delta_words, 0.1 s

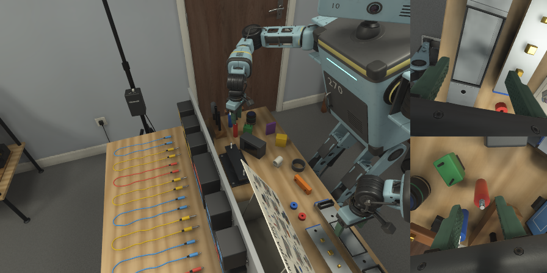R 77 820 1002, 0 100 0, -55 0 -83, 44. L 399 855 429, 0 100 0, -95 0 -31, 76. Base. Camera 937, -6 68 73, 100 9 0

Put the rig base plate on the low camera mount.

R left 6 down 11 away 2 cw 1 L right 8 down 13 near 3 cw 3 B500500500
